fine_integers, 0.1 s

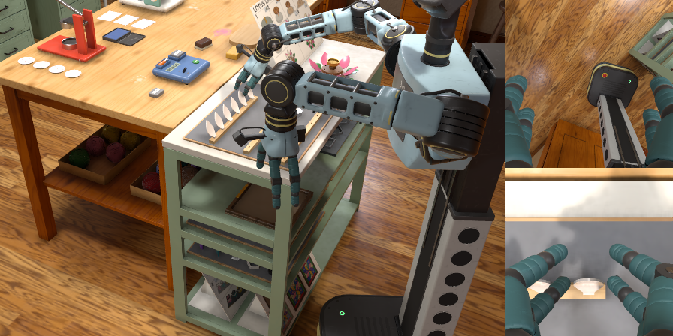R 508 -545 922, 38 -18 -91, -42 -91 1, 38, tips 19 -28 131, 19 27 131, -19 27 131, -19 -27 131. L 431 348 1190, 0 0 -100, 24 -97 0, 112, tips 19 66 131, 19 -66 131, -19 -66 131, -19 66 131. Base. Camera 491 1308 1918, -1 -81 -59, -100 -1 3
50760,-54478,92211,29058,-6320,6394,3847,1876,-2753,13100,1857,2714,13081,-1857,2705,13117,-1857,-2742,13087,43069,34829,118982,31145,3860,-9,11170,1857,6609,13105,1857,-6614,13101,-1857,-6614,13101,-1857,6611,13102,0,0,0

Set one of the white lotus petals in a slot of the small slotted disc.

50784,-54501,92125,29058,-6313,6404,3750,1876,-2511,13100,1857,2526,13081,-1857,2453,13120,-1857,-2504,13087,43070,34826,118981,31156,3862,-6,11170,1857,6611,13104,1857,-6614,13101,-1857,-6613,13101,-1857,6614,13101,2,11,2
